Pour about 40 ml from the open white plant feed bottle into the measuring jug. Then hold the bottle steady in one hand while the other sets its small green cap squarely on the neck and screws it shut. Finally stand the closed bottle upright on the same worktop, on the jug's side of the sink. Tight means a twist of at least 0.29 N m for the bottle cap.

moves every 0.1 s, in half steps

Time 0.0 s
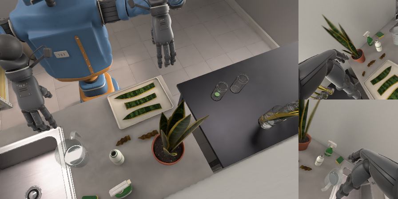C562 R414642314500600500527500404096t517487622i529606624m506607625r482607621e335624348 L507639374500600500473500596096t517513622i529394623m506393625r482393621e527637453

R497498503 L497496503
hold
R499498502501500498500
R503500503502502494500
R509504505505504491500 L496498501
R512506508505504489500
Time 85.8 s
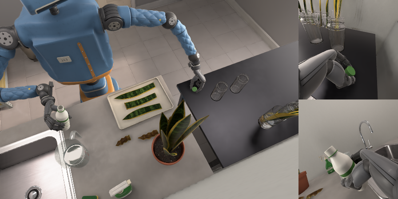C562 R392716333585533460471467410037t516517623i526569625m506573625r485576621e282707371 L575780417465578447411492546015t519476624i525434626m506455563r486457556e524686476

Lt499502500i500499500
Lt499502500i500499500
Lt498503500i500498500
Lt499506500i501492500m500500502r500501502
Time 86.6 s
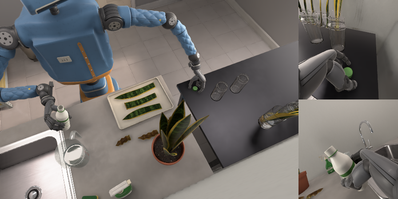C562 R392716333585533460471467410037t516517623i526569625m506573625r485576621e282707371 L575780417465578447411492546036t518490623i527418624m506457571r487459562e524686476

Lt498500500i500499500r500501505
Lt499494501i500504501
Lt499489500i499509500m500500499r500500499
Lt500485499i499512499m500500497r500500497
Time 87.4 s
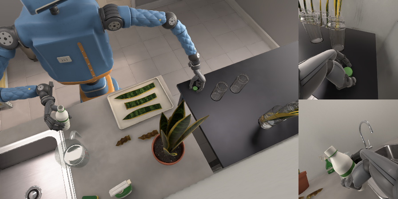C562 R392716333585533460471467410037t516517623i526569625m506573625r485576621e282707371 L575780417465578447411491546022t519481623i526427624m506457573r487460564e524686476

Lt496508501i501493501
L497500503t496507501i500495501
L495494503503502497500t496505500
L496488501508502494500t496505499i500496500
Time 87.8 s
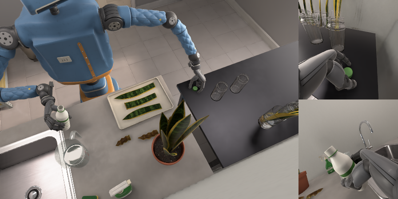C562 R392716333585533460471467410037t516517623i526569625m506573625r485576621e282707371 L575780417466579449412492546032t516488624i526421625m506457575r487459566e524685476

L496476499514504490500t497510499i501493500
L496466499517506484500t501511500i501489500
L494462498523506480500t502513500i501486500
L494464498525506479500t502514500i501484500
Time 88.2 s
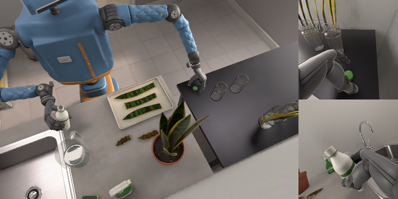C562 R392716333585533460471467410037t516517623i526569625m506573625r485576621e282707371 L575774417475589463412495548054t516502623i528407625m506457575r487459566e527673475

L494470500522506482500t501513498i501486498
L493480502517506486500i501491498
L495484503514504488500
L495484503514504490500
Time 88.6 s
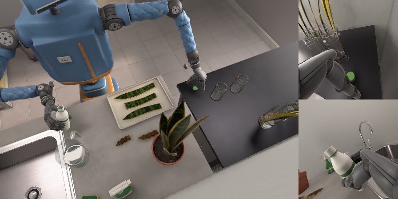C562 R392716333585533460471467410037t516517623i526569625m506573625r485576621e282707371 L575770418483595475414498551070t516512622i529395624m506457575r487459566e528664472

L495482503513504491500
L495486503511504491500e501478490
L496486501511504491500e503480482
L497486501511502491500e501472475
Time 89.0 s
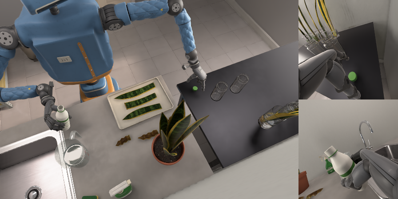C562 R392716333585533460471466410037t516517623i526569625m506573625r485576621e282707371 L574768418488598484415498553070t516512622i529395624m506457575r487459566e528658470

L496486501511502491500e502472465
L496486501514504488500e501464450
L496480501517506486500e500458427
L494482500516504488500e496462425
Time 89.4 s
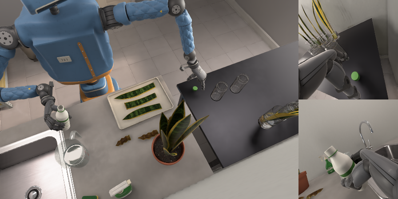C562 R392716333585533460471467410037t516517623i526569625m506573625r485576621e282707371 L574765418497600496417500556070t516512622i529395624m506457575r487459566e529650459

L494488500511502491500e496480444
L497492501506502495500
hold
hold
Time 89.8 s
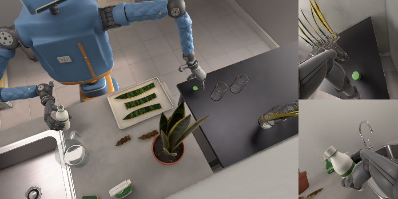C562 R392716333585533460471467410037t516517623i526569625m506573625r485576621e282707371 L574765418500600500417500556070t516512622i529395624m506457575r487459566e528647452

hold
L497496501501500498500
hold
hold
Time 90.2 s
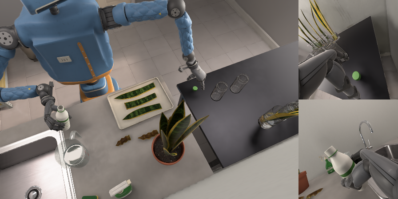C562 R392716333585533460471467410037t516517623i526569625m506573625r485576621e282707371 L574765418500600500417500556070t516512622i529395624m506457575r487459566e528647451

Lm500500502
Lm500497515
Li500499500m500485536
Lm500454545
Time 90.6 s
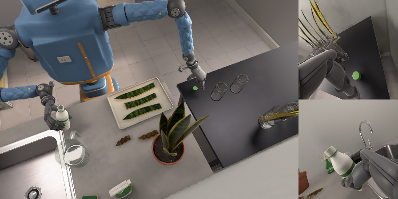C562 R392716333585533460471467410037t516517623i526569625m506573625r485576621e282707371 L574765418500600500417500556075t516512622i529394623m506449603r487459566e528647451

Lm500442531
Lm500458511
Lm500477500
Lm500491500
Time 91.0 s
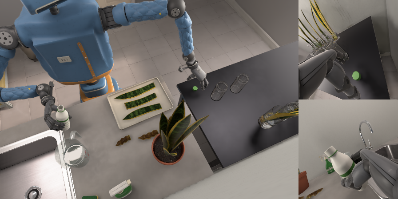C562 R392716333585533460471467410037t516517623i526569625m506573625r485576621e282707371 L574765418500600500417500556096t516512622i529394623m506395624r487459566e528647451

hold
hold
hold
hold
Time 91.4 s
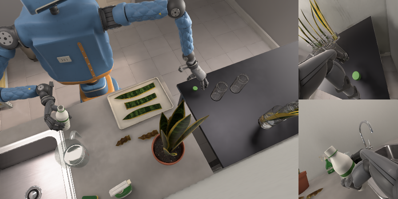C562 R392716333585533460471467410037t516517623i526569625m506573625r485576621e282707371 L574765418500600500417500556096t516512622i529394623m506393625r487459566e528647451

hold
hold
hold
hold
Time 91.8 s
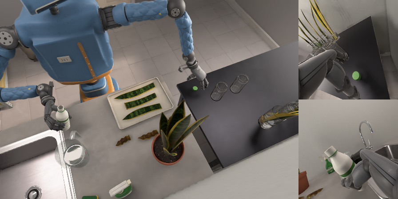C562 R392716333585533460471467410037t516517623i526569625m506573625r485576621e282707371 L574765418500600500417500556096t516512622i529394623m506393625r487459566e528647451

hold
hold
hold
hold
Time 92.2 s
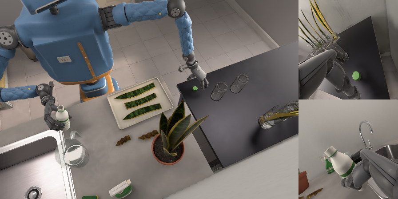C562 R392716333585533460471467410037t516517623i526569625m506573625r485576621e282707371 L574765418500600500417500556096t516512622i529394623m506393625r487459566e528647451

hold
hold
hold
hold
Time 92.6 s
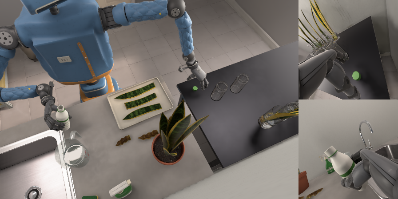C562 R392716333585533460471467410037t516517623i526569625m506573625r485576621e282707371 L574765418500600500417500556096t516512622i529394623m506393625r487459566e528647451

hold
L499498502t500488502i500505501m500505500
L499500502t500482502i499510501m500511500
L500506500i499511501m500512500
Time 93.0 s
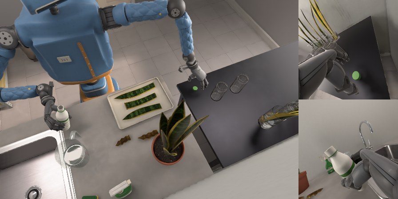C562 R392716333585533460471467410037t516517623i526569625m506573625r485576621e282707371 L574765418500600500417500556081t516499624i528402625m506401625r487459566e528648451

L501508498t500494500i499512500m500512500
L500512500t500497500i500501500m500501500
L503514499t500493500i500503500m500502500r500500499
L502516501t500499500i500504500m500504500r500500501
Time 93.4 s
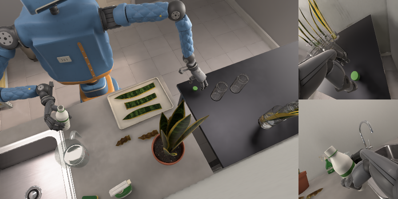C562 R392716333585533460471467410037t516517623i526569625m506573625r485576621e282707371 L575769418500600500417500556068t517492624i528409625m506407625r487459566e529651451

L502514501i500504500m500505500
L503512499t500502500i500499500m500500499
L503510499t500501500i500501500m500502500
L500506500
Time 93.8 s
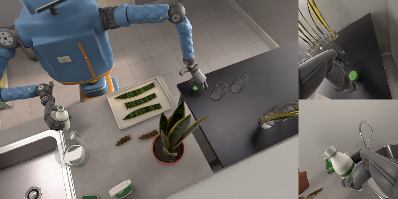C562 R392716333585533460471467410037t516517623i526569625m506573625r485576621e282707371 L576772417500600500417500556066t516494624i527411625m506411624r487459567e529655451

L498502499
hold
L497496501
hold
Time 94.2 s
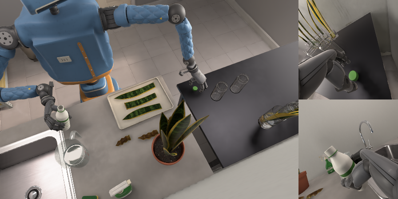C562 R392716333585533460471467410037t516517623i526569625m506573625r485576621e282707371 L575773417500600500417500556065t516494624i527412625m506412625r487459567e529656451

hold
hold
L499500502t500495500i500505500m500505500
L499506504
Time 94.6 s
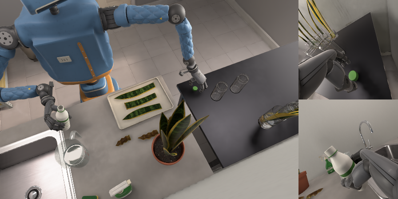C562 R392716333585533460471467410037t516517623i526569625m506573625r485576621e282707371 L576773417500600500417500556060t516492624i527415625m506415625r487459567e529656451

L499512504t500495500i500505500m500505500
L499516504t500496500i500505500m500505500
L498518506t500499500i500501500m500501500
L498518506t501491500i500504500m500504499r500500498
